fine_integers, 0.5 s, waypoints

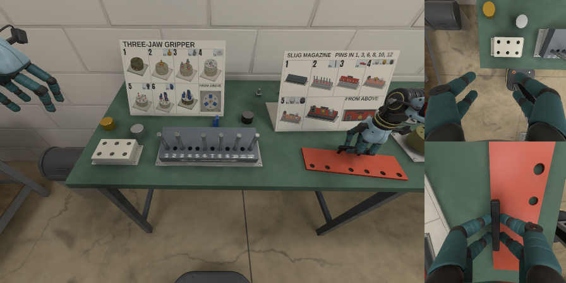R 525 -505 46, 9 -1 -100, -99 13 -9, 7, tips 19 -11 130, 19 12 131, -19 13 131, -19 -11 130. L 474 411 290, 1 0 -100, 0 -100 0, 63, tips 18 40 131, 19 -40 131, -19 -40 131, -19 40 131. Base. Head 0 50. Camera 131 -1 553, 64 0 -77, 0 -100 0
52503,-50450,4600,-20288,23212,-1008,691,1858,-1078,12998,1857,1233,13052,-1857,1259,13058,-1857,-1061,13035,47388,41083,28978,-31397,65,-93,6348,1838,3983,13101,1857,-3985,13112,-1857,-3991,13094,-1857,3989,13114,0,0,0,-4,8715

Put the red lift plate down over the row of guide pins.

51721,-47755,13589,-20307,23025,-1152,0,1858,1884,11083,1857,-3146,9224,-1857,-3230,9223,-1857,3090,9628,47349,41044,29013,-31402,64,-98,6390,1839,3960,13085,1857,-4046,13081,-1857,-4031,13094,-1857,4054,13099,-6,-6,-1,-10,8714
